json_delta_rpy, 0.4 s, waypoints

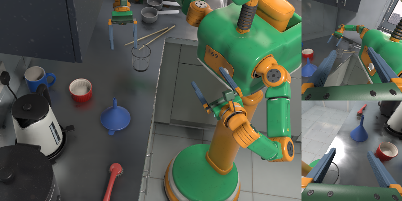R 263 -365 974, 44 72 -54, 85 -53 -2, 80. L 265 76 1201, -32 -94 -14, -90 25 36, 80. Camera 889 555 2071, -40 -47 -79, -80 60 4

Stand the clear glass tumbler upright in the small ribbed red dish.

{"right": {"position": {"x": -117.8, "y": -34.5, "z": -45.5}, "rotation": {"roll": 2.7, "pitch": -1.5, "yaw": -15.7}}, "left": {"position": {"x": 0.0, "y": -0.1, "z": 0.0}, "rotation": {"roll": -0.1, "pitch": 0.0, "yaw": 0.0}}}
